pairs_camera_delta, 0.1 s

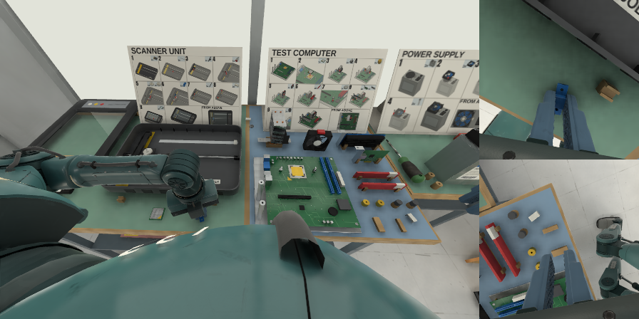R 446 84 337, 0 64 77, -18 75 -63, 13. L -110 152 498, 0 64 77, 95 -24 21, 11. Base. Head 14 50. Camera 494, 0 -64 -77

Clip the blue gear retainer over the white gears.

R: rotation rx=+0.0 ry=-0.1 rz=+0.0 | L: position x=-1 y=-15 z=-16 grip=-11 | base forward=+0 left=+0 turn_left=+0.0 | head pan=-0.1 tilt=-0.1
